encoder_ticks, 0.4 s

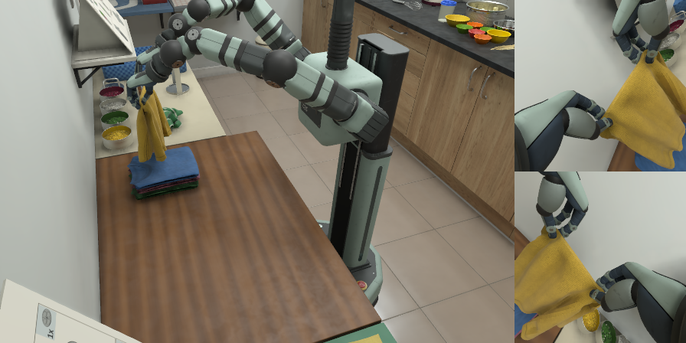R joints 147 29 47 88 51 -11 -28, 608 -198 304, 16 5 -99, 99 -2 16, 0, tips 15 38 102, 17 52 106, 4 49 105, -11 42 103. L joints 127 -5 63 47 46 -25 -45, 645 -72 301, 12 -12 -99, -87 46 -16, 0, tips 17 -37 103, 17 -49 106, 7 -47 106, -11 -40 102. Torso joints 648. Base. Camera 686 1022 835, -27 -75 -60, -94 34 0
3718,2374,2582,3050,2624,1924,1733,0,15,38,102,17,52,106,4,49,105,-11,42,103,3495,1988,2764,2582,2577,1760,1532,0,17,-37,103,17,-49,106,7,-47,106,-11,-40,102,648,0,0,2048

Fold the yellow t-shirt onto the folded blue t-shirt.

3655,2333,2576,2964,2537,1946,1677,0,18,65,84,16,27,94,4,36,99,-11,43,103,3471,1996,2740,2561,2543,1824,1542,0,18,-67,83,16,-26,94,5,-34,99,-11,-40,102,648,0,0,2048
